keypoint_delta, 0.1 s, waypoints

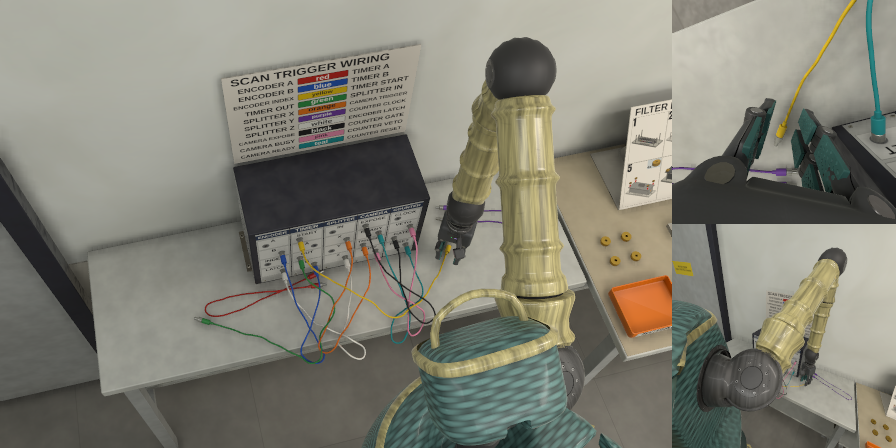R 342 1675 873, 1 100 1, -95 1 33, 33. Base. Camera 1729, 3 87 49, 100 -3 0

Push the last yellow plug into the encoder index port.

R495519504491501500509501500 B499500500
